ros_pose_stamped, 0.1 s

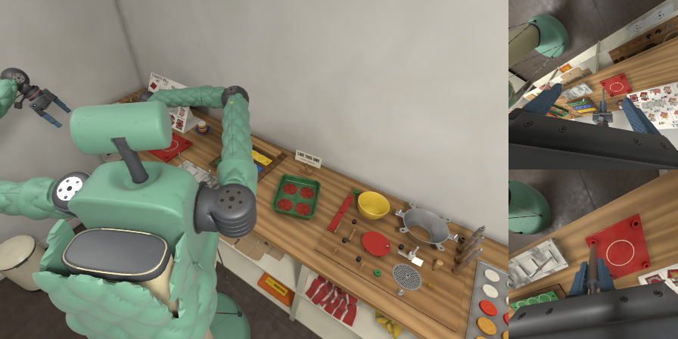R 736 332 200, 0 0 -100, 65 76 0, 17. L 519 641 423, 12 -41 -90, 96 29 0, 110. Base. Camera -393 -363 1098, 71 10 -70, 13 -99 -1
right_pose: {position: {x: 0.7355, y: 0.3324, z: 0.2005}, orientation: {x: 0.347, y: 0.938, z: -0.001, w: 0.002}}
right_gripper: {position: 0.0171}
left_pose: {position: {x: 0.5195, y: 0.6412, z: 0.4229}, orientation: {x: 0.583, y: 0.782, z: -0.132, w: 0.174}}
left_gripper: {position: 0.1100}
base: {forward: 0.0000, left: 0.0000, turn_left: 0.000}

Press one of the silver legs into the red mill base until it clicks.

right_pose: {position: {x: 0.7366, y: 0.3352, z: 0.1912}, orientation: {x: 0.345, y: 0.939, z: 0.001, w: 0.003}}
right_gripper: {position: 0.0000}
left_pose: {position: {x: 0.5196, y: 0.6400, z: 0.4235}, orientation: {x: 0.583, y: 0.783, z: -0.131, w: 0.174}}
